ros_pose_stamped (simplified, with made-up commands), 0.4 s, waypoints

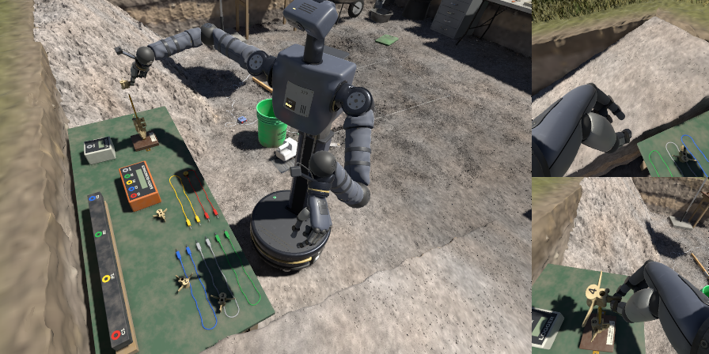R 368 -780 1109, 36 -27 -89, -60 -80 0, 0, tips 17 40 124, 18 54 126, 6 45 63, -11 43 56, -22 42 51. L 607 330 1128, 44 -26 -86, -46 -89 3, 8, tips 15 -30 124, 16 -63 125, 6 -44 74, -10 -40 66, -21 -39 60. Base. Camera 1019 503 1831, -56 -40 -72, -61 79 4
right_pose: {position: {x: 0.3684, y: -0.7799, z: 1.1087}, orientation: {x: 0.923, y: -0.306, z: 0.220, w: 0.074}}
right_gripper: {position: 0.0000}
right_thumb: {thumb_x: 0.0167, thumb_y: 0.0402, thumb_z: 0.1243}
right_index: {index_x: 0.0178, index_y: 0.0544, index_z: 0.1258}
right_middle: {middle_x: 0.0063, middle_y: 0.0449, middle_z: 0.0627}
right_ring: {ring_x: -0.0105, ring_y: 0.0428, ring_z: 0.0556}
right_little: {little_x: -0.0221, little_y: 0.0419, little_z: 0.0510}
left_pose: {position: {x: 0.6068, y: 0.3302, z: 1.1278}, orientation: {x: 0.937, y: -0.227, z: 0.254, w: 0.076}}
left_gripper: {position: 0.0082}
left_thumb: {thumb_x: 0.0151, thumb_y: -0.0303, thumb_z: 0.1239}
left_index: {index_x: 0.0155, index_y: -0.0632, index_z: 0.1253}
left_middle: {middle_x: 0.0065, middle_y: -0.0438, middle_z: 0.0743}
left_ring: {ring_x: -0.0100, ring_y: -0.0405, ring_z: 0.0660}
left_little: {little_x: -0.0212, little_y: -0.0389, little_z: 0.0595}
base: {forward: 0.0000, left: 0.0000, turn_left: 0.000}

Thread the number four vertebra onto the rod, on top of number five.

right_pose: {position: {x: 0.3619, y: -0.8076, z: 1.1067}, orientation: {x: 0.915, y: -0.331, z: 0.217, w: 0.083}}
right_thumb: {thumb_x: 0.0196, thumb_y: 0.0543, thumb_z: 0.1192}
right_index: {index_x: 0.0195, index_y: 0.0398, index_z: 0.1197}
right_middle: {middle_x: 0.0063, middle_y: 0.0446, middle_z: 0.0628}
right_ring: {ring_x: -0.0098, ring_y: 0.0422, ring_z: 0.0562}
right_little: {little_x: -0.0213, little_y: 0.0410, little_z: 0.0518}
left_pose: {position: {x: 0.6070, y: 0.3310, z: 1.1274}, orientation: {x: 0.938, y: -0.225, z: 0.255, w: 0.071}}
left_gripper: {position: 0.0081}
left_thumb: {thumb_x: 0.0153, thumb_y: -0.0306, thumb_z: 0.1239}
left_index: {index_x: 0.0151, index_y: -0.0626, index_z: 0.1255}
left_middle: {middle_x: 0.0061, middle_y: -0.0431, middle_z: 0.0734}
left_ring: {ring_x: -0.0100, ring_y: -0.0406, ring_z: 0.0652}
left_little: {little_x: -0.0209, little_y: -0.0388, little_z: 0.0594}
base: {forward: -0.0002, left: 0.0000, turn_left: 0.001}
